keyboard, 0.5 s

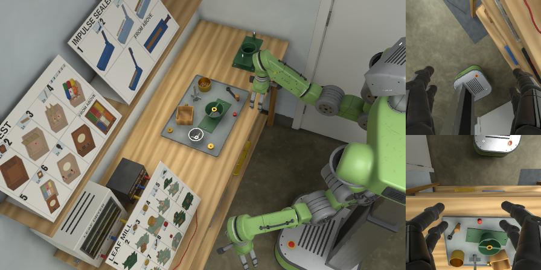R 150 1411 1033, 0 100 1, -39 0 -92, 95, tips 18 -56 147, 18 55 147, -18 55 147, -18 -55 147. L 28 1431 364, 0 100 0, -45 0 89, 126, tips 18 74 147, 18 -74 147, -18 -74 147, -18 74 147. Base. Camera 1580, -7 85 52, 100 8 0

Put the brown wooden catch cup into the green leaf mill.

R> a1 L> a1 B 121 -4 4.2
